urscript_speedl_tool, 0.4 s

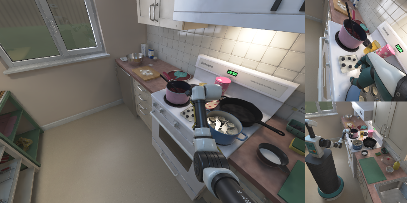R 271 500 564, 0 100 0, 13 0 99, 19, tips 15 23 124, 15 71 126, 7 43 74, -10 40 66, -21 39 60. Base. Head 2 38. Camera 1564, 0 62 79, 100 0 0

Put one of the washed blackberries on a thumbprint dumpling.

speedl(in_tool([0.000, 0.003, 0.002, 0.00, 0.00, 0.00]), a=5)
rq_move(204)
set_thumb([0.000, 0.000, 0.000])
set_index([0.000, 0.000, 0.000])
set_middle([0.000, 0.000, 0.000])
set_ring([0.000, 0.000, 0.000])
set_little([0.000, 0.000, 0.000])
set_base([0.201, 0.143, -0.209])
set_head([0.00, 0.00])
